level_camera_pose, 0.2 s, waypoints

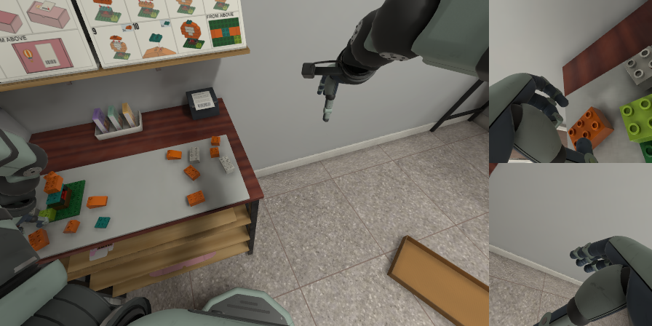R 184 294 400, 0 100 0, 14 0 99, 81, tips 13 -10 103, 18 89 104, 3 90 105, -11 90 102. L -570 550 186, 0 100 -1, 75 1 66, 28, tips 13 -11 91, 13 -67 92, 5 -36 62, -8 -34 55. Base. Camera 1398, 0 79 61, 100 0 0
R546574350500600500514500599081t500500500i500500500m500500500r500500500 L358637297500600499575501566028t500500500i500500500m500500500r500500500 B500500500

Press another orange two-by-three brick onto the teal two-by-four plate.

L357642297500600499576501566023t501495499i501504499m500500499r500500499
